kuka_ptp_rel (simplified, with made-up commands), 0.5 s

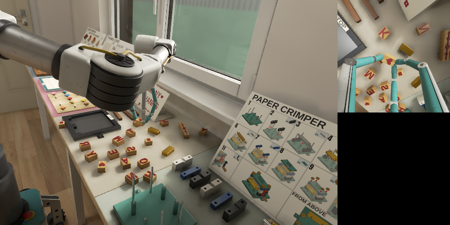R joints 71 47 -70 94 -106 93 -74, 545 -202 72, 1 -1 -100, 45 -89 1, 23, tips 0 -37 200, 7 5 200, -7 5 200. Torso joints 314. Base. Camera 140 -860 495, 56 70 -44, 80 -59 9

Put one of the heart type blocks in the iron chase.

PTP_REL {A1 1.11, A2 -6.38, A3 -5.05, A4 9.49, A5 -0.31, A6 -0.07, A7 -32.79}
GRIP(8.8)
